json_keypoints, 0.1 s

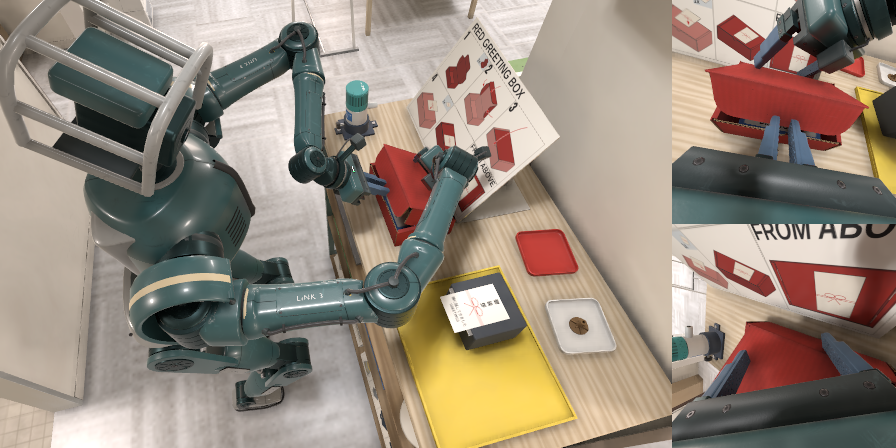R 588 48 83, 12 54 -83, 43 -79 -44, 100. L 454 36 103, 79 -1 -61, -1 -100 0, 14. Base. Camera 217 -519 878, 12 53 -84, 97 -25 -2
{"right": {"points": [572.9, -16.2, 182.8, 561.6, 95.4, 109.2, 613.5, 1.0, 56.1]}, "left": {"points": [359.2, 36.2, 176.6, 453.9, 18.6, 103.0, 454.2, 52.5, 103.1]}, "base": [0.0, 0.0, 0.000]}

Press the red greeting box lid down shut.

{"right": {"points": [572.2, -16.2, 179.7, 560.2, 95.5, 106.2, 611.0, 0.9, 52.4]}, "left": {"points": [363.0, 36.4, 172.0, 459.5, 18.6, 101.0, 459.9, 52.6, 101.2]}, "base": [-0.1, 0.1, 0.000]}
